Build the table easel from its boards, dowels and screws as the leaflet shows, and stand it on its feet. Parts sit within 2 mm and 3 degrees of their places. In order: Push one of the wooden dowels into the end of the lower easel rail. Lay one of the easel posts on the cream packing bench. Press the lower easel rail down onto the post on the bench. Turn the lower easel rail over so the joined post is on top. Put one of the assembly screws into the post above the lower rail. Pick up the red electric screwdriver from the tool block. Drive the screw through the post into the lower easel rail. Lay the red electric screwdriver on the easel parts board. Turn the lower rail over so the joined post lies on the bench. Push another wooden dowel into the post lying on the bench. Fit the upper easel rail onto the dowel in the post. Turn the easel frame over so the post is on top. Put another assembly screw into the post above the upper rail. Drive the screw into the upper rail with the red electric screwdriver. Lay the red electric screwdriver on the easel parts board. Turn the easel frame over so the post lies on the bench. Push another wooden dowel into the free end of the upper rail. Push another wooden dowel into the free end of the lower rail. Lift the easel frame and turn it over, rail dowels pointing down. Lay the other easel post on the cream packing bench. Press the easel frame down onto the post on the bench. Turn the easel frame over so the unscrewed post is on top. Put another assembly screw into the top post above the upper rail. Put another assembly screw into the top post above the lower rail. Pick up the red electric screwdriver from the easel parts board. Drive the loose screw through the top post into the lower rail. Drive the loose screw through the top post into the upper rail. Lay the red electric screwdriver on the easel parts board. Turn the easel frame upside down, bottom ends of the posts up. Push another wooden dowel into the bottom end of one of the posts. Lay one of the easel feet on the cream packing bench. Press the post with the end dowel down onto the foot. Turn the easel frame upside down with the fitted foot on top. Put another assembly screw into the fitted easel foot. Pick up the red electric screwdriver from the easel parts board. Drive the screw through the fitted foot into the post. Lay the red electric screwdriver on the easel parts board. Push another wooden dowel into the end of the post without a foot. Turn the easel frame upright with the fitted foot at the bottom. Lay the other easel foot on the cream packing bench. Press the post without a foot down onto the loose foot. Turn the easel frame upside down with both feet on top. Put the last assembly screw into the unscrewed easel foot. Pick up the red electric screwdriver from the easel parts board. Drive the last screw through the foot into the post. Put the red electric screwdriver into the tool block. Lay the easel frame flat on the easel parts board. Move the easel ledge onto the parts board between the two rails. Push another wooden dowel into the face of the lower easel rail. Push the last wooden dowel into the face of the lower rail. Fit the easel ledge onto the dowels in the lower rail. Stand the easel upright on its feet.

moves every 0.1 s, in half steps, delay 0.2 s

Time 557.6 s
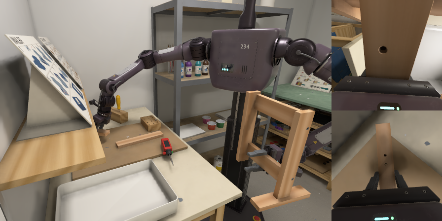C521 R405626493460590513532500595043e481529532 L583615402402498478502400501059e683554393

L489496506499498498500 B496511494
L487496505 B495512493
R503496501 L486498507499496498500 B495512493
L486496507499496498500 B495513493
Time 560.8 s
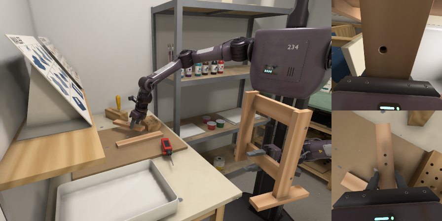C521 R456626509463590521549500587043e537529534 L582615402402499479501400501059e693576373

L496496502 B498505497
L497496504 B498504497
L497496504 B498503498
B499502499
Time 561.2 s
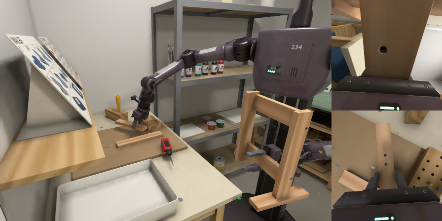C521 R458626510463591521550500586043e540529533 L582615402402499479501400500059e694577373

hold
hold
L502498499
hold
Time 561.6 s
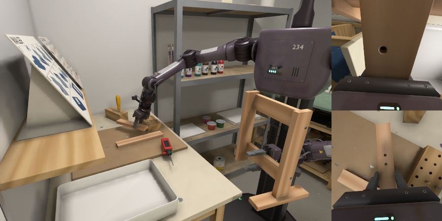C521 R459626510463590521550500586043e540529533 L582615403402499479501400500059e694577373

hold
R509492495502494499500
R512486489504488495500
R519478481508476489500
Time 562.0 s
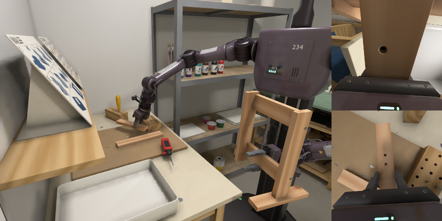C521 R459626510463591521550500587043e540529534 L581615402402499479501400500059e694577373

R527472470510464485500
R535466464513456482500
R538462460514452479500
R539460457515448476500
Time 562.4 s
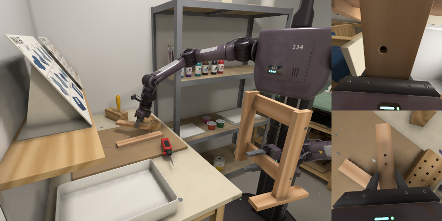C521 R464622505467592520529490595043e540526534 L581615402402499479501400500059e694577373

R540460456515446476500
R540462456513448477500
R540464456513448477500
R542468455511448478500
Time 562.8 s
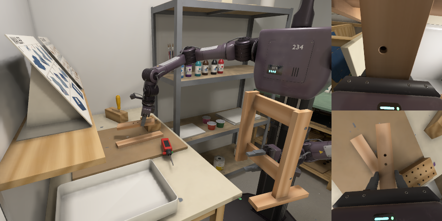C521 R472614496476595518487478597043e538524532 L582615402402499479501400500059e694577373

R541474454509446479500e487484475
R545480452507446478500e485472472
R546486451505446479500e482466466
R546492449505446479500e482464462
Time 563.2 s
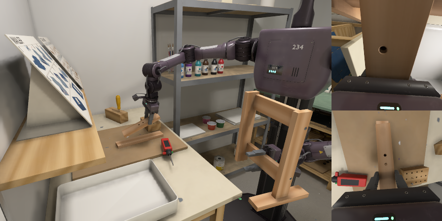C521 R481608486484597518446476581043e536520527 L581615403402498479501400500059e694577373

R546494449502446478500e484466456 Le499500494
R547496448500446479500e486464456 Le497498495
R547498448500446479500e487462450
R547496448499446480500e489470449
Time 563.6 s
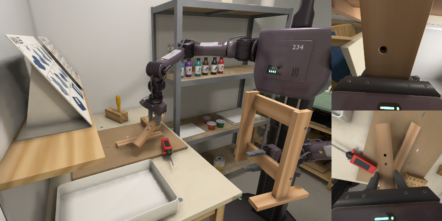C521 R491607474494598516415486550043e533512519 L582615402402499479501400500059e694577373

R547496448497446481500e492484459
R548496450497446481500e493492461
R548498450496444480500
R547498448496444480500
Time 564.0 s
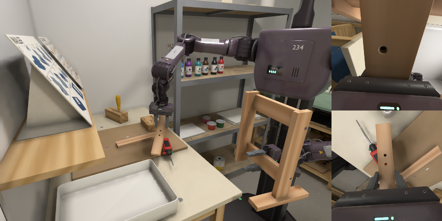C521 R501607463502599515401501510043e531507510 L582615402402499479501400500059e694577373

R546498449494446480500
R546500449492446481500
R545504452490446481500
R544512454490446481500
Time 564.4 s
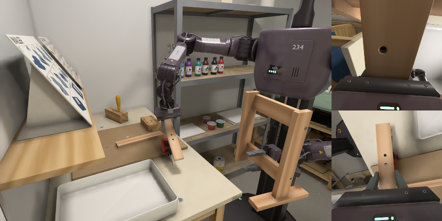C521 R511607452512598515407516468043e531507501 L582615402402499479501400500059e693577373

R540520456488446481500
R539528459486446482500e501510454
R536534461485448481500
R535538464484448482500
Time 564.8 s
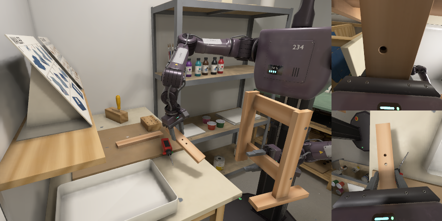C521 R520611442520597514431524431043e531509492 L582615402402499479501400500059e693577373

R535542464482448482500
R535542464480446483500
R533542464480448483500
R533542464479448482500
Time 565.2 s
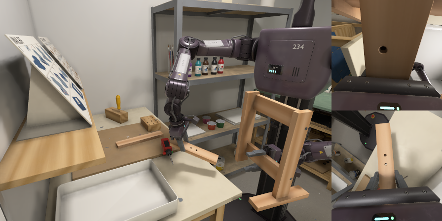C521 R527620433529595512468522408043e532514482 L582615402402499479501400500059e693577373

R534544466479448482500e516542449
R530542471481454485500e519548458
R525540475483464489500e519538458
R517536484489476492500e519528458
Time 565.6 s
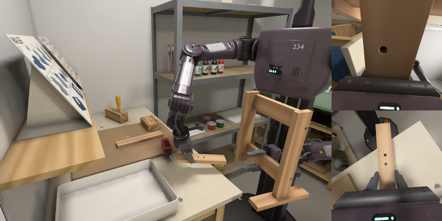C521 R534630425538592512509509401043e535522472 L582615402402499479501400500059e694577373

R510534493494486497500e515534469
R506530499496494497500e512538480
R504524503e511530483
R502516504500500500500e511520487
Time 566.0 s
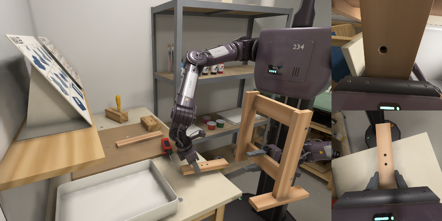C521 R537639422541591511526501403043e539529467 L582615402402499479501400500059e694577373

R503510501501500502517
hold
R504502503500500500500
hold
